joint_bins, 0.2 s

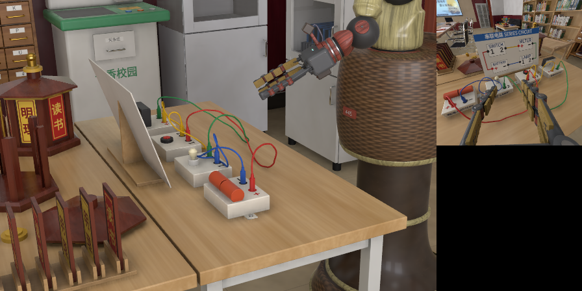R joints -36 -13 82 82 -99 51 -35, 590 146 983, 79 -37 -49, -41 -91 1, 60. Torso joints 262. Camera 1400 1476 1407, -42 -84 -35, -89 46 -3

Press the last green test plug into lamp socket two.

done
